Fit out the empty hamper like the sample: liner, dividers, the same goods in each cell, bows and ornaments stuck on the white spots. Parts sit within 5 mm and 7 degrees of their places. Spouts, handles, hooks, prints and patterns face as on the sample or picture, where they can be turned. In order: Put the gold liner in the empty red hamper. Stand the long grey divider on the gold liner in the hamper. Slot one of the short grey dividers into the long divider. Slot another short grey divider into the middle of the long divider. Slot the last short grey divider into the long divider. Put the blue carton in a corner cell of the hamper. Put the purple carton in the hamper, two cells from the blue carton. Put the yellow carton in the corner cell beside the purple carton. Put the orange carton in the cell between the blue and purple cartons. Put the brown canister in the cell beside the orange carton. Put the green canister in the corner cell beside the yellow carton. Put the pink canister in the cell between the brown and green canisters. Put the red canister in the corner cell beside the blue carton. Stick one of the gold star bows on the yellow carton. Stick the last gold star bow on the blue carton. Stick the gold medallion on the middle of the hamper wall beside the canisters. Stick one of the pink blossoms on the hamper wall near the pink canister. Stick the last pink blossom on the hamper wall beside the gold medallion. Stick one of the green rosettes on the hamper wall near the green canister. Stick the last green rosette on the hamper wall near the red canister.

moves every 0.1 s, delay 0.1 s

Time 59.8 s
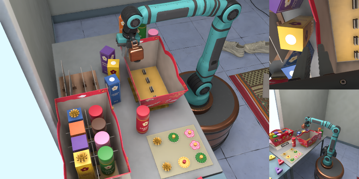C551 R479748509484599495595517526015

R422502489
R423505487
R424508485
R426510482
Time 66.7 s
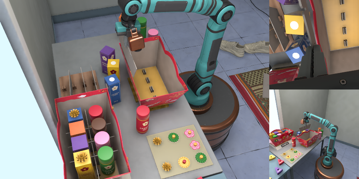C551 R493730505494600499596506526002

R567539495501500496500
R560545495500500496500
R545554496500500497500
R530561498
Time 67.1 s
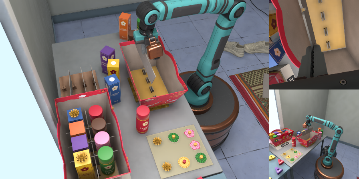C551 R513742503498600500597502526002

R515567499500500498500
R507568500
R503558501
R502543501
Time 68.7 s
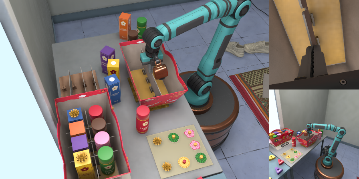C551 R519774503500600500597500526002

R501528501
R501525501
R501519501
R501511501
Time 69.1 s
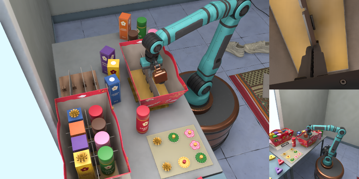C551 R519782503500600500596500527002

hold
hold
hold
R501501500500500500515
R501499500
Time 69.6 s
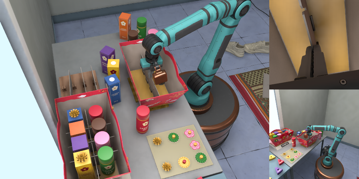C551 R519783504500600500596500527004

hold
hold
hold
hold
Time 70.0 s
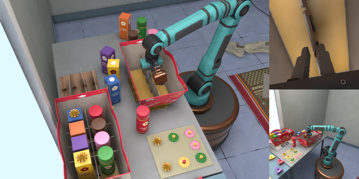C551 R519783503500600500596500527017

hold
hold
hold
R500491501
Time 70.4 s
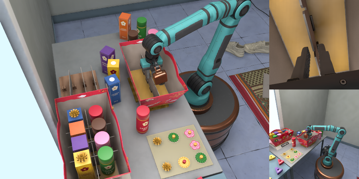C551 R519783503500600500596500527017

R500481501
R498464500
R495450500
R484441498500500501500
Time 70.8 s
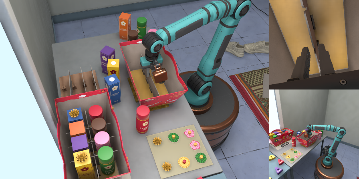C551 R518776503500600500596500527017

R471440497500500502500
R458443495499501503500
R449448494499501503500
R443454494499501504500
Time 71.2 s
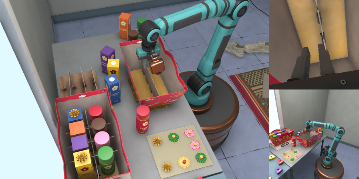C551 R509758502498600499596502527017

R438459494500501504504
R435465494500501504500
R432470494500502504500
R429477494499502504500
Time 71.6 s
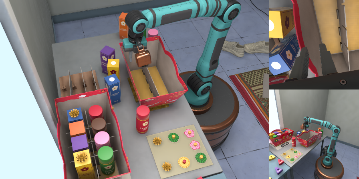C551 R488744500494600499597506525021

R427482494499502505500
R426489495
R426496495500501504500
R426503496500501503500
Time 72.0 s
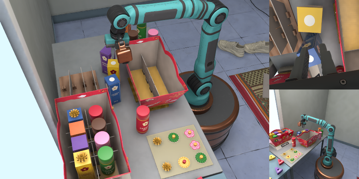C551 R468740499490600498597510523021

R427509496500502503500
R429516497
R431521498
R433527498500501501500
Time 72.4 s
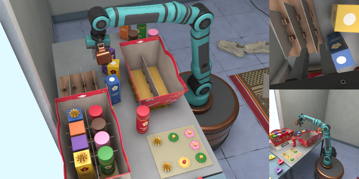C551 R445743497488599498597512522021

R435532498
R439538498499502500500
R443543498
R450548498
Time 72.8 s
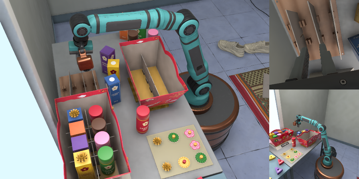C551 R424753497488599498597512520021

R458550499500501501500
R471544499
R483534499
R493520499
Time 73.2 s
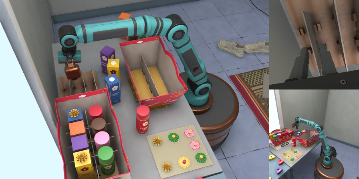C551 R411769497488599497597512519021

hold
hold
hold
hold
